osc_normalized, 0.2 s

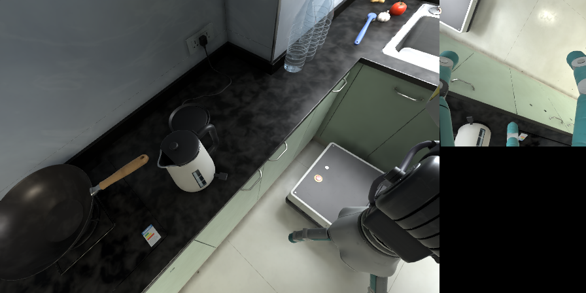R 125 555 1038, -7 6 -100, 0 100 6, 142, tips 0 -82 147, 71 41 147, -71 41 147. Camera 239 689 1483, 42 -28 -86, -71 -70 -12

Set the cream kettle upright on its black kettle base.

[0.278, -0.016, 0.033, 0.153, 0.094, 0.000, -1.00, 0.000, 0.000, 0.000, 0.000, 0.000, 0.000, 0.000, 0.000, 0.000]
